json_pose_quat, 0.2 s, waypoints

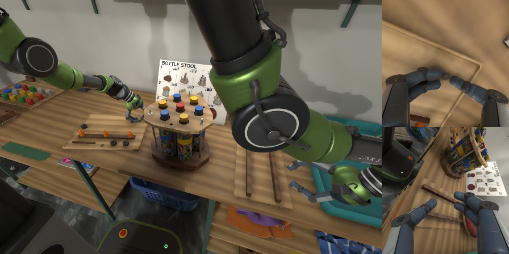R 232 -566 178, 41 74 -54, 63 19 75, 32, tips 0 -25 145, 12 24 147, -12 24 147. L 550 119 10, 2 -5 -100, 50 -86 5, 13, tips 0 16 129, 12 -14 131, -12 -15 130. Base. Camera -124 -343 604, 74 18 -64, 24 -97 0
{"right": {"position": [0.232, -0.566, 0.178], "rotation": [0.006, 0.415, 0.772, 0.481], "gripper": 0.032, "thumb": [0.000, -0.025, 0.145], "index": [0.012, 0.024, 0.147], "middle": [-0.012, 0.024, 0.147]}, "left": {"position": [0.550, 0.119, 0.010], "rotation": [0.025, 0.965, 0.261, 0.005], "gripper": 0.013, "thumb": [0.000, 0.016, 0.129], "index": [0.012, -0.014, 0.131], "middle": [-0.012, -0.015, 0.130]}, "base": [0.000, 0.000, 0.000]}

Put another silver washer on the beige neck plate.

{"right": {"position": [0.231, -0.566, 0.178], "rotation": [0.006, 0.415, 0.772, 0.482], "gripper": 0.031, "thumb": [0.000, -0.024, 0.146]}, "left": {"position": [0.549, 0.119, 0.003], "rotation": [0.025, 0.965, 0.261, 0.006]}}
